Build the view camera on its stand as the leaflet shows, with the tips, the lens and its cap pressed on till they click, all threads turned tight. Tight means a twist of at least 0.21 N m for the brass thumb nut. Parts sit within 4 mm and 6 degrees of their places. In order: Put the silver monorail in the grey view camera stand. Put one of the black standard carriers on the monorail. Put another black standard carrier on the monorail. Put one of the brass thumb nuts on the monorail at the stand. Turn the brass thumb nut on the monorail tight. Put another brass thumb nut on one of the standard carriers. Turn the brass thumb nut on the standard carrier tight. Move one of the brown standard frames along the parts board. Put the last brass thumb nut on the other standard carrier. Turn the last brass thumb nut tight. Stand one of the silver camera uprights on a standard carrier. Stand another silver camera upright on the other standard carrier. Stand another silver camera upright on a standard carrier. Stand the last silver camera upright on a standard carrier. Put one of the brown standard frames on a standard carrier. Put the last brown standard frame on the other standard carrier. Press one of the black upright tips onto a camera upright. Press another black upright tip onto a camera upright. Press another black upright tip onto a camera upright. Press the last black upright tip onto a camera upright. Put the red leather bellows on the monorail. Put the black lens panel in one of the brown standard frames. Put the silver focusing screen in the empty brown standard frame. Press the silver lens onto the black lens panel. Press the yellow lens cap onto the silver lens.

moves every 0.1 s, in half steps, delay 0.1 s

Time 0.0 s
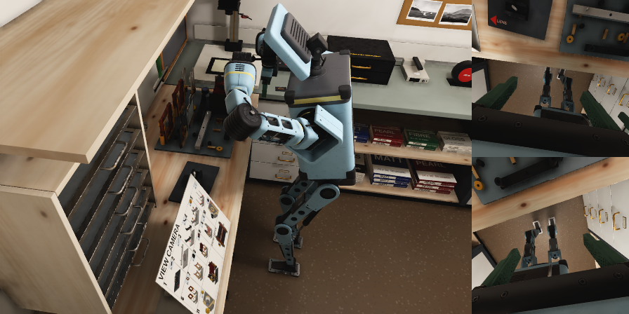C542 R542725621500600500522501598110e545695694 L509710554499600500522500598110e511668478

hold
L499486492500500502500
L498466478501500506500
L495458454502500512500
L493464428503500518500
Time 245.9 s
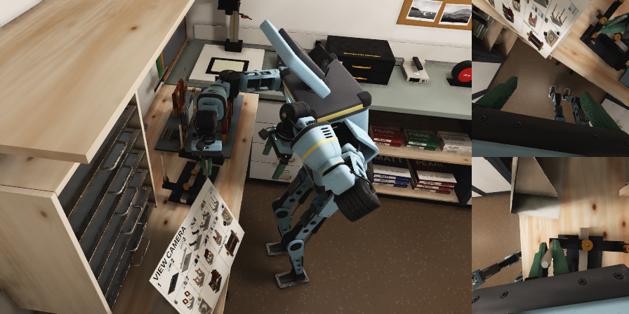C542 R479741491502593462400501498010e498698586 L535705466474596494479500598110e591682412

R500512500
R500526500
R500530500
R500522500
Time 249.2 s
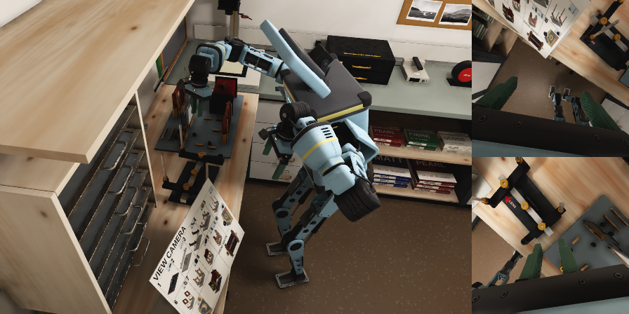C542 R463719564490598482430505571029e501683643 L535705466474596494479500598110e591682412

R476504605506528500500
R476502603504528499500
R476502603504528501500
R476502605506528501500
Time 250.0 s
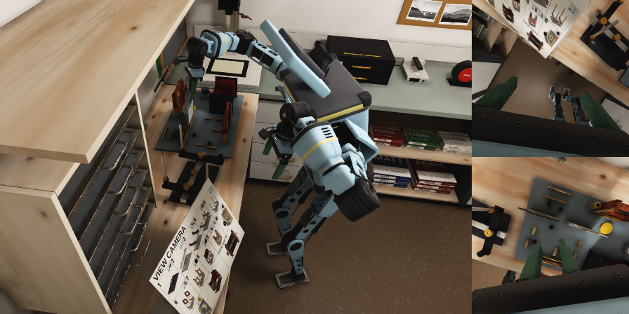C542 R452721611484598494466500594029e515687667 L535705466474596494479500598110e591682412

R476506605503528503500
R476506605503530503500e531506532
R478508604503530505500
R478508604503530505500
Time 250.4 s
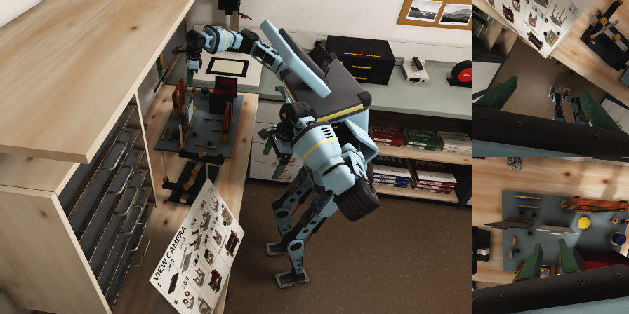C542 R447722634481598500487497599029e521689675 L535705466474596494479500598110e591682412

R476508603503530505500
R476510605502530507500
R476512603502530507500
R476512603502532509500e512502511
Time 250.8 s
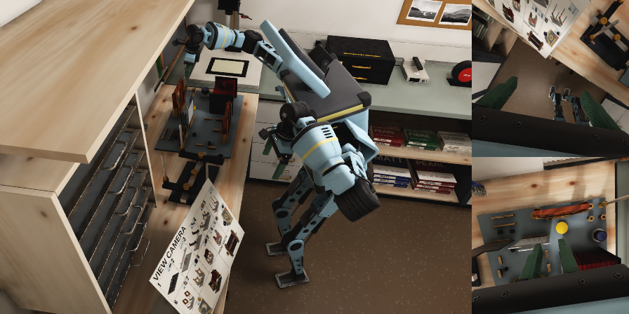C542 R443725657478597506511496599029e525692678 L535705466474596494479500598110e591682412

R476512603502532509500
R476512603501534511500
R477518601501534511500
R476520603501532511500
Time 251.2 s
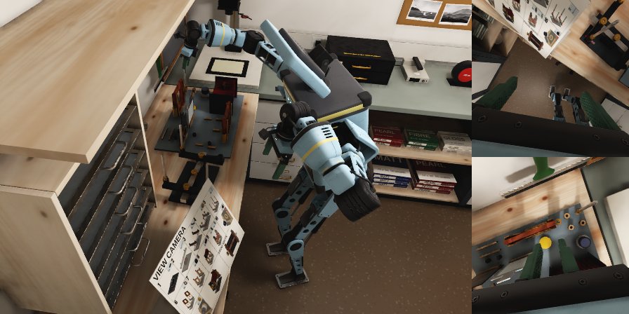C542 R438728680474596513535497593029e526694680 L535705466474596494479500598110e591682412

R477522601501530511500
R478526596502528509500
R481530586500524508500
R484534566500518508500
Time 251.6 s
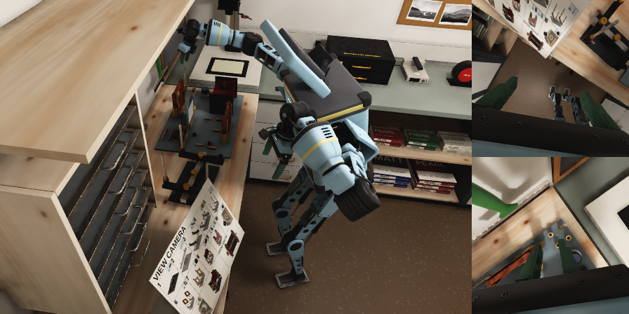C542 R434732700472594519554499584029e524695678 L535705466474596494479500598110e591682412

R487538544501510504500
R492532523501504502500
hold
R500502500
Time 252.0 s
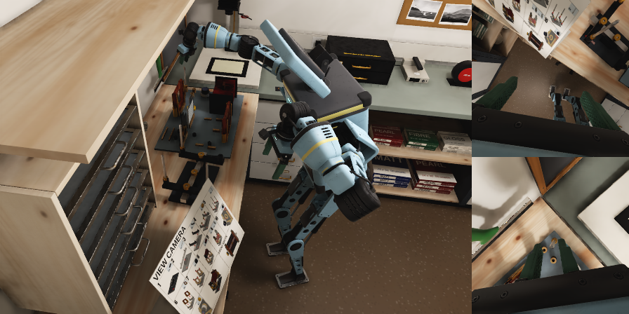C542 R431740711471593522561501579029e521698676 L535705466474596494479500598110e591682412

hold
R500500500
R498514500e500498500
R498538500e501506502
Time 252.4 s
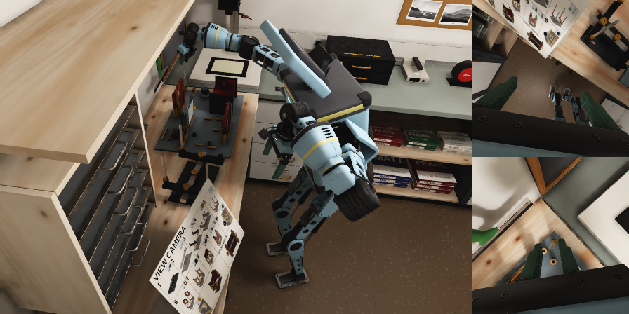C542 R431740710470593522561501579029e521698676 L535705466474596494479500598110e591682412

R498558500
R500568500
R500568500
R502560500
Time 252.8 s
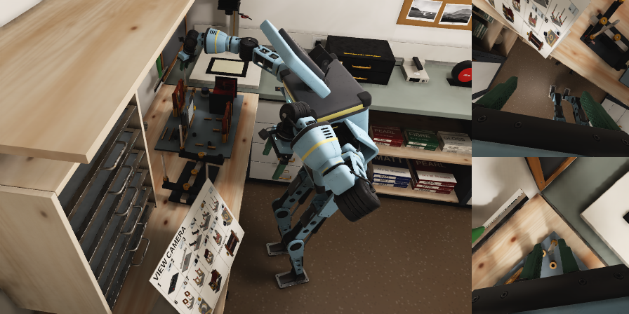C542 R431753710470593522561501579029e521703676 L535705466474596494479500598110e591682412

R500550500
R500540500
R500526500
R500510500
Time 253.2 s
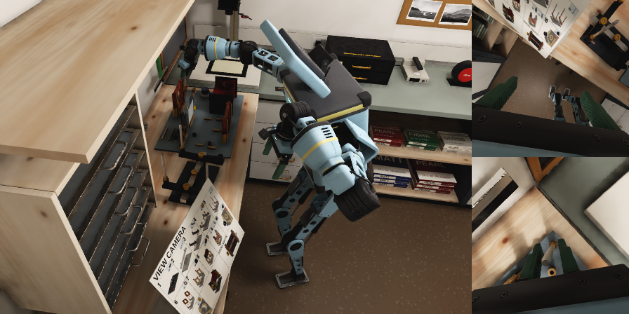C542 R431763711470593522561501579029e521706676 L535705466474596494479500598110e591682412

hold
hold
R500500500500500500493
hold
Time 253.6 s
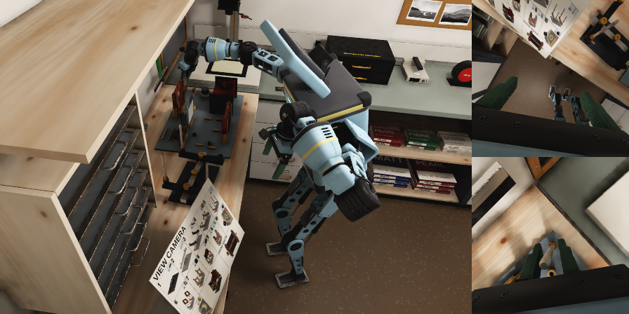C542 R431764711470593522561501579027e521706676 L535705466474596494479500598110e591682412

R500500500500500500493
hold
R500500500500500500495
hold
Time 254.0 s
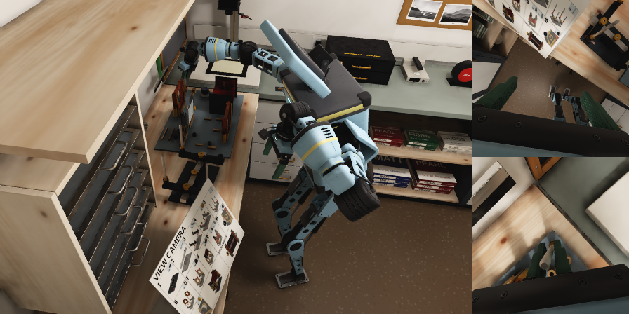C542 R431764711470593522561501579010e521706676 L535705466474596494479500598110e591682412

R500500500500500500497
hold
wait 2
R500490500500500500497
R500472500
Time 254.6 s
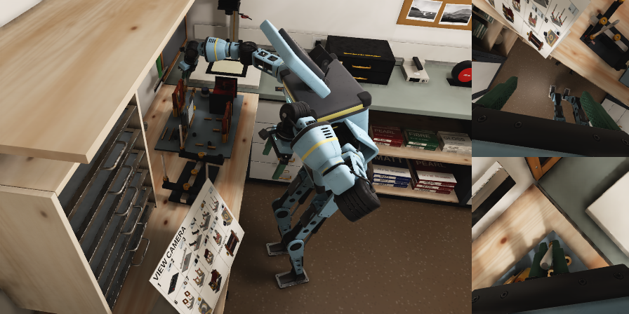C542 R431764711470593522561501579010e521706676 L535705466474596494479500598110e591682412

R500450500
R500432500
R500418500
R500404498e498458493
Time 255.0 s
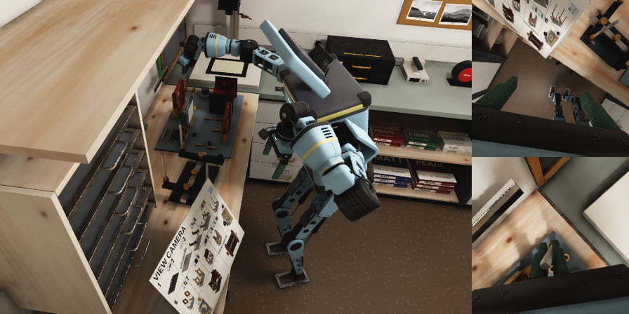C542 R431752711470593522561501579009e521701676 L535705466474596494479500598110e591682412

R508410475501490496500
R521434439501474488500
R532462413502460484500
R535474400502452484500
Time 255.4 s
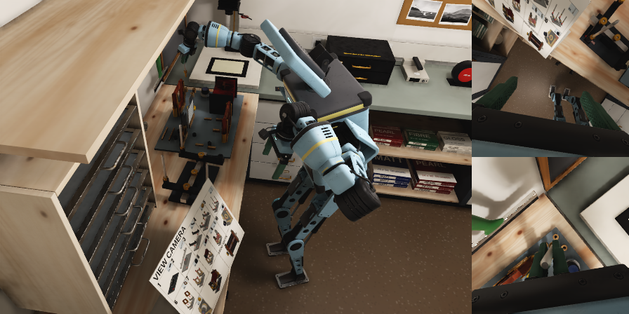C542 R434735702473594519550498586010e525695679 L535705466474596494479500598110e591682412

R538482396500450484500
R537488394500450484500
R537490392498450485500e509492506
R537492392498450485500e504490501
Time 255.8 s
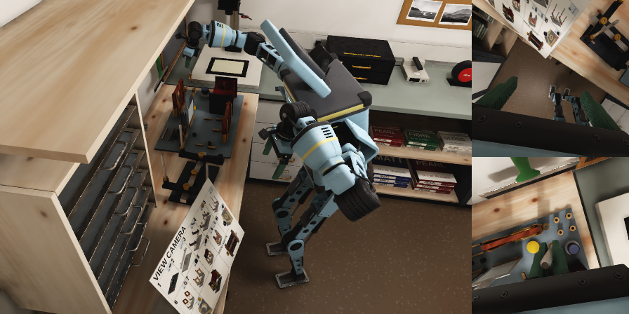C542 R442731679478597510514493599009e529695682 L535705466474596494479500598110e591682412

R539492394497454487500e502496500
R537492392497454489500e499498498
R539498394496456491500e491496494
R537492394494458492500
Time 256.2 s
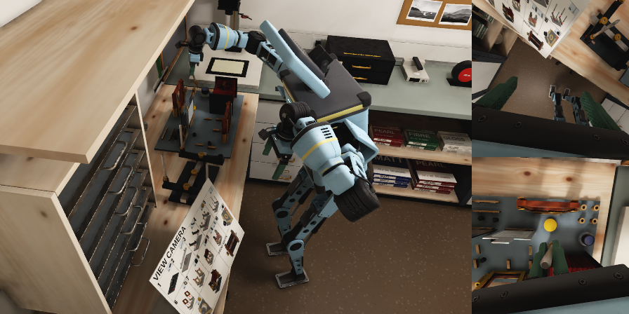C542 R450729656484599502479494598009e528694681 L535705466474596494479500598110e591682412

R537498394494458492500
R537500392496458493500
R537498392495458495500
R537498394493460494500e475488477
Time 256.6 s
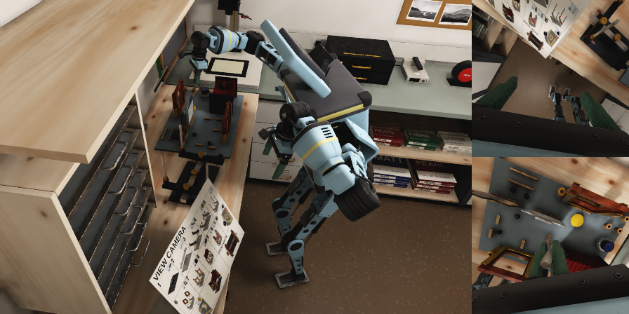C542 R458728633489599495449499586009e524693678 L535705466474596494479500598110e591682412

R536498396493460496500e475484475
R536496396492460498500
R537496394490460498500
R536500396490460498500
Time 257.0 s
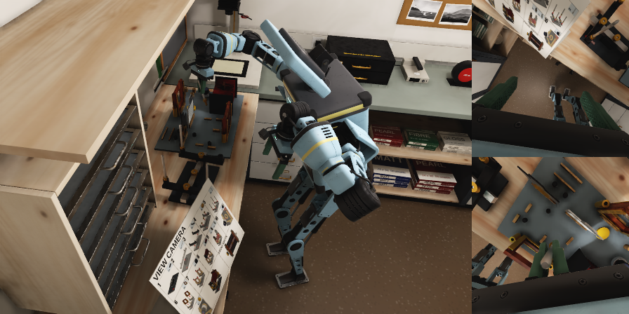C542 R465727613493599488428503569009e520690674 L535705466474596494479500598110e591682412

R536498396492458498500e467488461
R538500396492458500500
R538498396489456501500
R536500396487456501500
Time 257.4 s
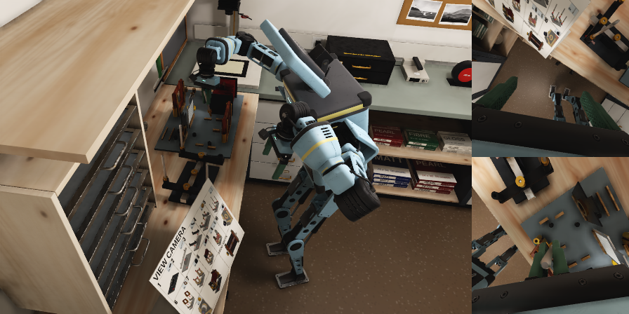C542 R474727587499598480408507539009e510689662 L535705466474596494479500598110e591682412

R536500396487454503500e464500446
R536502396486452505500e467500444
R536502396484452504500e467504440
R536502396484454506500e469504435
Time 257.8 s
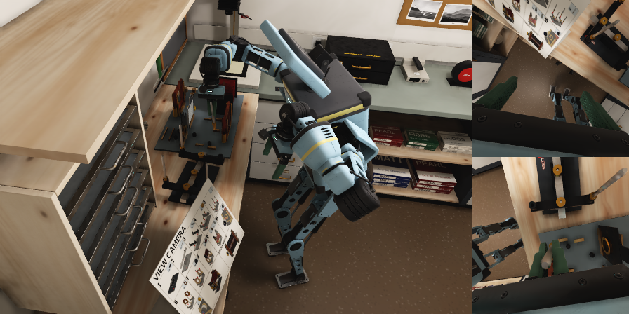C542 R481728566504596473401507508009e504689652 L535705466474596494479500598110e591682412

R535506400486460507500e471506433
R533510407488466505500e475510436
R525520432491474504500e483514452
R513534466
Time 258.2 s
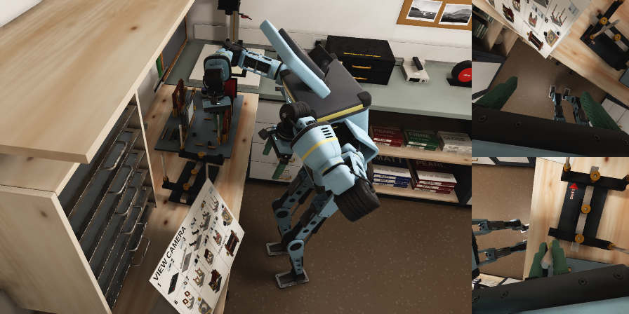C542 R489730542511593465403501474009e497691635 L535705466474596494479500598110e591682412

R502534490498498501500
R500520500
hold
hold
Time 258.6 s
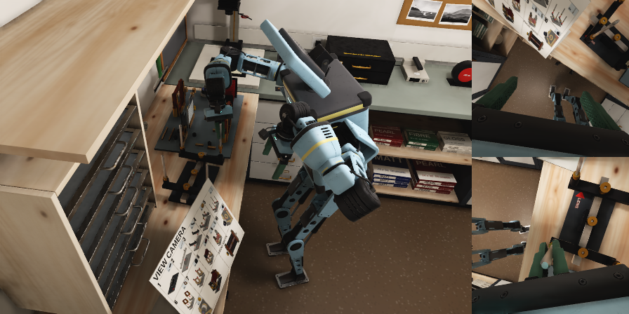C542 R490735539511593464404500471009e496693635 L535705466474596494479500598110e591682412

hold
R500500502
hold
R499500504
hold
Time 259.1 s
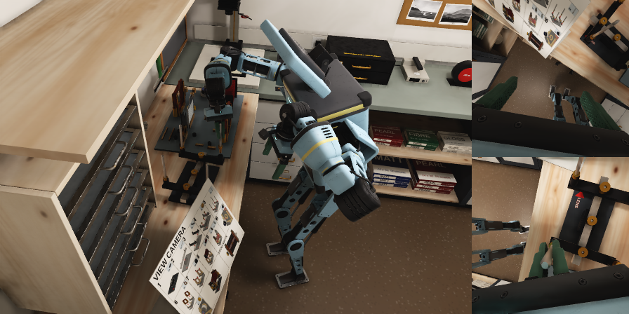C542 R490735540511593464404500471009e496693635 L535705466474596494479500598110e591682412

hold
hold
R500512498
R501524496
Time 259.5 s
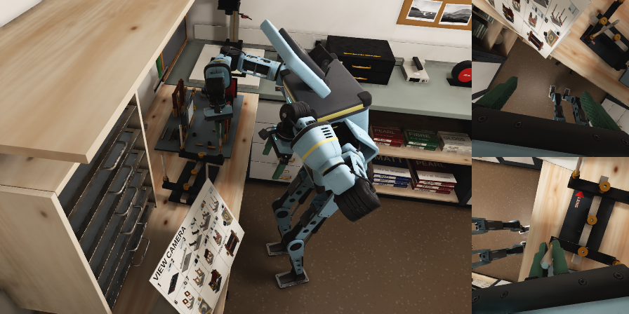C542 R490735540511593464404500471009e496694635 L535705466474596494479500598110e591682412

R502528499
R502524500
R500514500
hold
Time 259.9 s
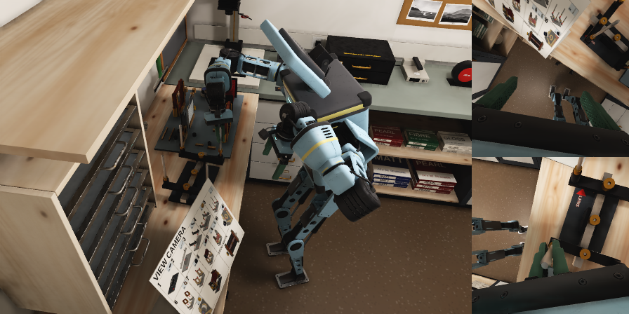C542 R490741539511592463404500471010e496697635 L535705466474596494479500598110e591682412

hold
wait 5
R500512500
R500526500
R500530500
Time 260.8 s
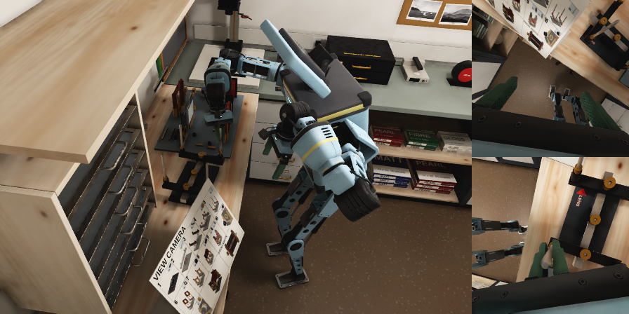C542 R490743539511592463404500471009e496698635 L535705466474596494479500598110e591682412

R500524500
R500512500
R500504500
hold
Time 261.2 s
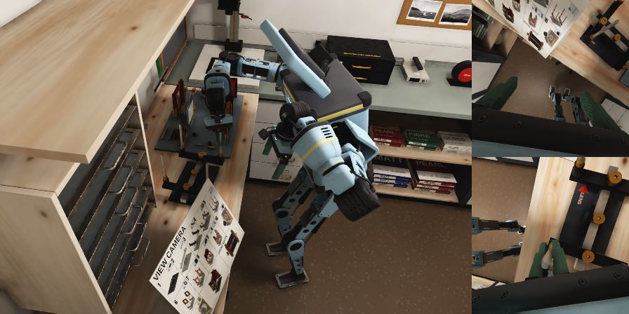C542 R490747539511593464404500471010e496700635 L535705466474596494479500598110e591682412

hold
R500504500500500500527
hold
hold
hold
